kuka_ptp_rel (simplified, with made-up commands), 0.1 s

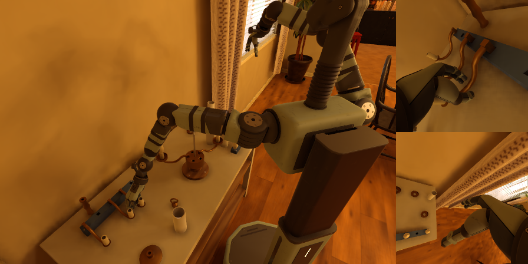R joints 148 -6 57 54 72 -37 -30, 555 -12 1331, 0 0 -100, 100 0 0, 81, tips 13 -11 103, 20 89 104, 5 90 105, -9 34 55. L joints 104 57 -12 77 36 -9 67, 201 674 807, -1 0 -100, 70 -71 0, 29, tips 13 -19 104, 20 -59 105, 5 -61 105, -9 -34 55. Torso joints 795. Base. Camera -432 515 1642, 78 -18 -60, -25 -97 -2

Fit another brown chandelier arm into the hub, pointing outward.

R: PTP_REL {A1 -0.01, A2 -0.05, A3 -0.03, A4 -0.06, A5 0.00, A6 -0.03, A7 -0.01}
L: PTP_REL {A1 -0.36, A2 0.01, A3 0.20, A4 -0.23, A5 -0.10, A6 -0.07, A7 0.02}
L: GRIP(31.0)
